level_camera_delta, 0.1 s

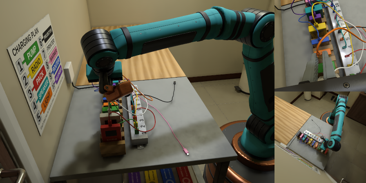R -123 383 669, -6 82 57, 100 0 10, 11. Base. Camera 1399, -2 53 85, 100 4 0

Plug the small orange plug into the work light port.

R499548501502499500489 B500500500
